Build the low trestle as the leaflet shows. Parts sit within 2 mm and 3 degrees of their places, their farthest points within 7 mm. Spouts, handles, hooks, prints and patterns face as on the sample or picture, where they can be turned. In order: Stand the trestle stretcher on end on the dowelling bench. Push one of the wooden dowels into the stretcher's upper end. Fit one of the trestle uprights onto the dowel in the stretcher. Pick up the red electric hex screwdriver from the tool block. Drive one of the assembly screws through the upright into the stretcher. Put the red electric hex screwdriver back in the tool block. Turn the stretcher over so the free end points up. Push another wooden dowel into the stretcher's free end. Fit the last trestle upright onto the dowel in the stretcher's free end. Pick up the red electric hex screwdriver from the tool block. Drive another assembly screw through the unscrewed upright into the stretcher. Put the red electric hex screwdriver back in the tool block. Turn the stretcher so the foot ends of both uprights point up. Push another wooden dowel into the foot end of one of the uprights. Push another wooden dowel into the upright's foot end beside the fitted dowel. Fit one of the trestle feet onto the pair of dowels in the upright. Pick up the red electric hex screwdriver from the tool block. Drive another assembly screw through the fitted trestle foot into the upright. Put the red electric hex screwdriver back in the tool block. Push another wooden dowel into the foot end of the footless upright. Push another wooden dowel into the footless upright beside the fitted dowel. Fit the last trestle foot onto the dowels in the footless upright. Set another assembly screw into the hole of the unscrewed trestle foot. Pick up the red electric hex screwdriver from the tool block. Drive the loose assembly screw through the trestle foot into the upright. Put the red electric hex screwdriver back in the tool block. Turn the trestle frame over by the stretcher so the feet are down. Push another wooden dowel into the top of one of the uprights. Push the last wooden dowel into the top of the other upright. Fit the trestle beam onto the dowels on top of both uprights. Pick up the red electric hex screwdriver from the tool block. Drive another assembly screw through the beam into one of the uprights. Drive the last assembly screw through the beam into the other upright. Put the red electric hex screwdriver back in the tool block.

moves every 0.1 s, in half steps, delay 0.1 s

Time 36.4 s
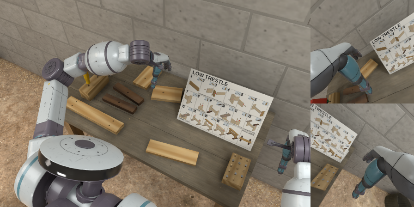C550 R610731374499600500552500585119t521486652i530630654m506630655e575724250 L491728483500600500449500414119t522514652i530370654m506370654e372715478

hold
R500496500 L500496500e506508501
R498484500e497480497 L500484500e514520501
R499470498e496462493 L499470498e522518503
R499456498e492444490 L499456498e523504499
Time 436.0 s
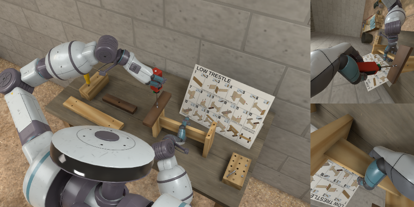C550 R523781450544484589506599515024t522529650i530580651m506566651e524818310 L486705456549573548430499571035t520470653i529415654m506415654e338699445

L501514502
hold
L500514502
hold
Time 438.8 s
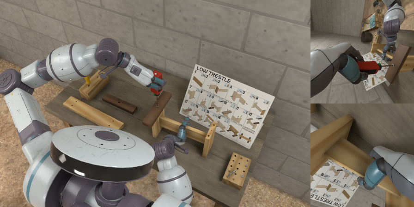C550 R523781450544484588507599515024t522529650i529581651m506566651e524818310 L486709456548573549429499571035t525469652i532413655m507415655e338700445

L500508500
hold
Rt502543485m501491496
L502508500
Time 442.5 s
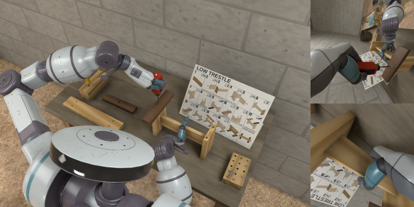C550 R523781450544484588506599515024t521529649i529581651m506567651e523818310 L486711457547572551428497569034t521468652i522412655m504415655e337701444

L505500497496492499500
L505500497496488499500
L503500497498484500500
L503500497499484498500t499454482i504537485
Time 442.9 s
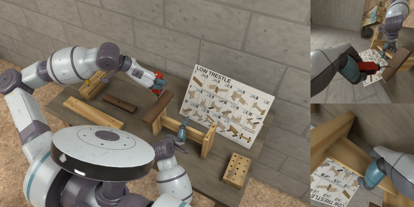C550 R523781450544484588506599515024t521529649i529581651m506567651e524818310 L486711457539573556419498559035t519470652i525414654m506416654e338700445

L503500497499486498500e500490500
L500498498500490500500
L500496498500494500500t503451480i506534487m501518493
hold
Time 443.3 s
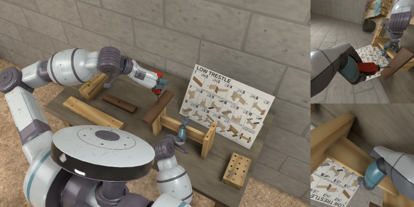C550 R523781450544484588506599515024t521529649i529581651m506567651e524818310 L487712456534573559414499552035t516472653i523416653m505417653e339698446

hold
hold
L499500498502502500500t504450480i502532488m501517494
hold
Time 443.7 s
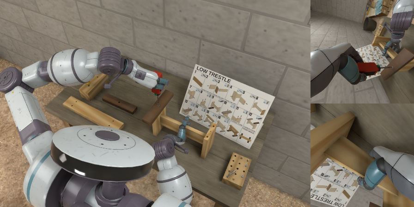C550 R523781450544484588506599515024t521529649i529581651m506567651e524818310 L487711456535573559414500551035t517472653i527416654m506416653e339698445

L499500498501496502500
L500500500500492502500
L502498500500492502500
L500494500501492502500
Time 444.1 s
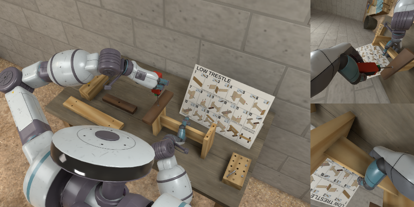C550 R523781450544484588506599515024t521529649i529581651m506567651e524818310 L487711456532573560412500547035t517472653i529416654m507416653e340698446

L498490500
L499486498501498502500
L499488498t505450480
hold
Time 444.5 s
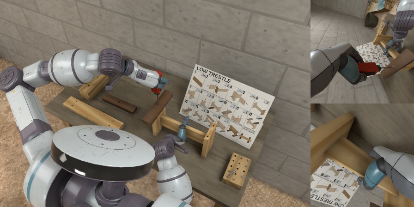C550 R523781450544484588506599515024t521529649i529581651m506567651e524818310 L487710456530573561410499544035t515472652i529417654m507415654e341697447

Lt509450480
hold
Rt502543486m500490495 L498494500t510450480
L498478501
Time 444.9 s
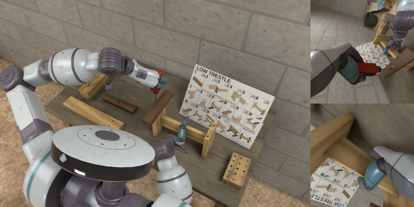C550 R523781450544484588506599515024t521529649i529581651m506567651e524818310 L487709456530573562410499544035t515472653i529417654m507415654e341697447

L490466508
L466480531500504500500t510450479
Rm501492498 L441502556500506500500
L426516569500506500500t511449479
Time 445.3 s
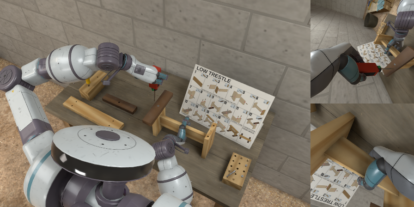C550 R523781450544484588506599515024t521529650i529581651m505566650e524818310 L480706463531573561412499547035t516472653i529417654m507416654e335698443

L423518572500506500500e434512449
L423520572500508500500e439508446
Rm501490496 L425518573500508500500
L425518573500506500500
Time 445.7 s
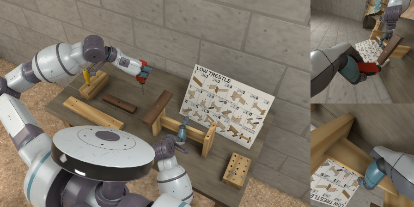C550 R523780450543483589506599515024t520529650i529581651m506567651e524818310 L463710479535573559415499552035t518472653i529417654m507416654e322700432

L424522570500506502500
L423520572501506502500t510449479m499517494
R500500500499500498500 L425520573502506500500
L425520571500506500500
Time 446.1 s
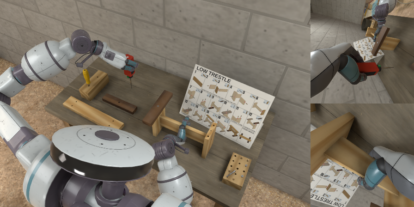C550 R523781450543484589506599515024t521529650i529581651m506566651e524818309 L449714492537573557417499556035t519472653i529417654m507416654e315701425

L424520570500506502500
L425520573501506502500
L425520573501506502500
L425520571500506500500
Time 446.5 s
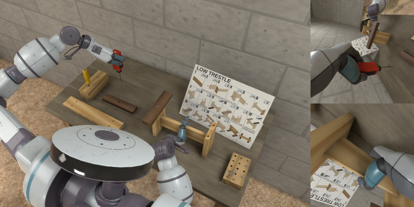C550 R523781450543484589506599515024t521529650i529581651m506566651e524818309 L432719508541573555420499560035t520472653i529417654m506417653e314702423

L425520571500506500500
Re501502502 L425520573501506502500e511500513
L425520573501506502500t509449478e514500518
L425518573500506502500e521502524
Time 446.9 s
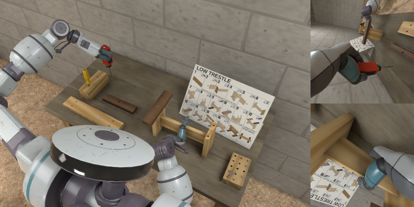C550 R523781450543484589506599515024t521529650i529581651m506566651e524818310 L416724524544573553424499565035t520472653i529417654m506417653e316703425

L425520571500506502500
L427518571501506502500
L428522569501506502500
L441528558500504502500
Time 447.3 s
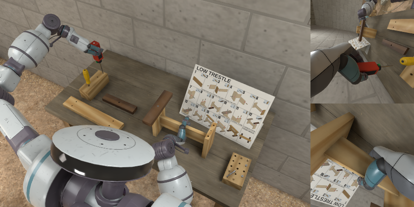C550 R523781450543484589506599515024t521529650i529581651m506566651e524818310 L399728539547573550428499569035t522472653i529416654m506417653e322705432

L459532544500502502500
L478532523
Rt504543486 L494528507
L500516498
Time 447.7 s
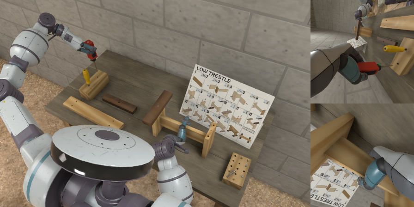C550 R523781450543484589506599515024t521529650i529581651m506566651e524818310 L391735547548573548430500571035t522472653i529416654m506417654e326707436

L500502498501500502500
L500498498
hold
hold
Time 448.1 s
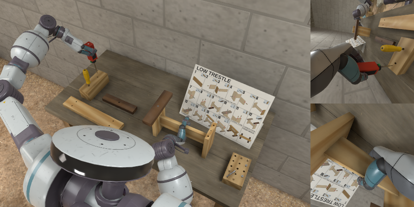C550 R523781450543484589506599515024t521529650i529581651m506566651e524818310 L392737547548573549430498571035t522472653i529416654m506417654e326707436

hold
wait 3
L500506492
L500514484
L498518483502500499500
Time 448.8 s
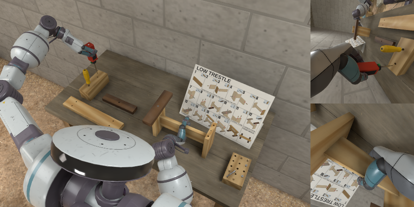C550 R523781450543484589506599515024t521529650i529581651m506566651e524818310 L392738545547573549429498571035t522472653i529416654m506417654e325707434

L497518487t506449479m500515495
L500514492e491492494
L500512498e498494500
L500508500
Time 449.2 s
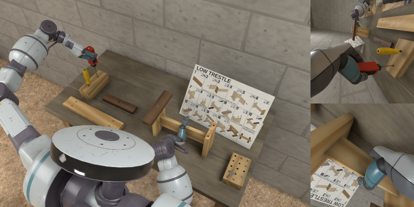C550 R523781450543484589506599515024t521529650i529581651m506566651e524818310 L392742544548572550429498571035t522472653i529416654m506417654e322707432

L500510498
L500506498
hold
hold
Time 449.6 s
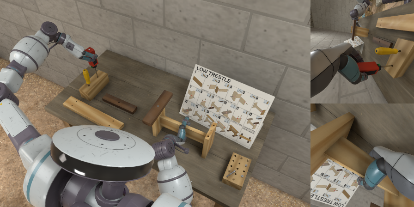C550 R523781450543484589506599515024t521529650i529581651m506566651e524818310 L392744543548572550429498571035t522472653i529416654m506417654e322707432

hold
L498502500
L498506500
hold
hold
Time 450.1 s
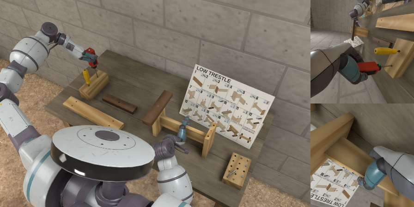C550 R523781450543484589506599515024t521529650i529581651m506566651e524818310 L391745544548572550429498571035t522472653i529416654m506417654e322707432

hold
hold
L500512498
L500528498
L500542500
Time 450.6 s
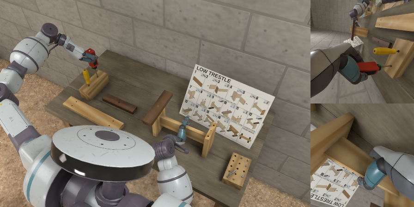C550 R523781450543484589506599515024t521529650i529581651m506566651e524818310 L392748543548572550429498571035t522472653i529416654m506417654e322708432

L500546500
L500536500
L499524498
L499516498
